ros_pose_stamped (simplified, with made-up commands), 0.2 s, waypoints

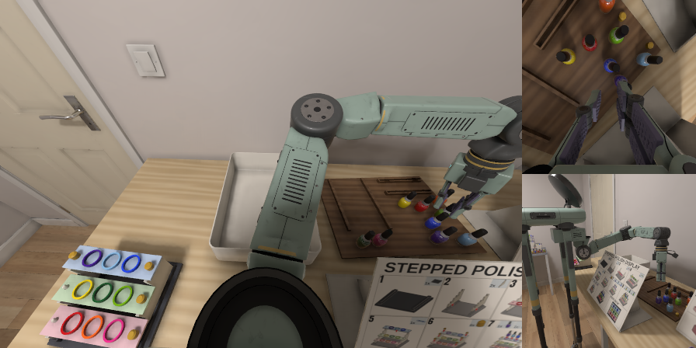R 520 -491 945, -9 -18 -98, -69 -70 19, 23. Base. Camera 236 4 1347, 69 3 -73, 5 -100 0
pose: {position: {x: 0.5205, y: -0.4909, z: 0.9449}, orientation: {x: 0.922, y: -0.374, z: -0.010, w: 0.099}}
gripper: {position: 0.0230}
base: {forward: 0.0000, left: 0.0000, turn_left: 0.000}

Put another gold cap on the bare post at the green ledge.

pose: {position: {x: 0.5080, y: -0.5490, z: 0.9533}, orientation: {x: 0.922, y: -0.374, z: -0.010, w: 0.099}}
base: {forward: 0.0002, left: 0.0002, turn_left: 0.000}
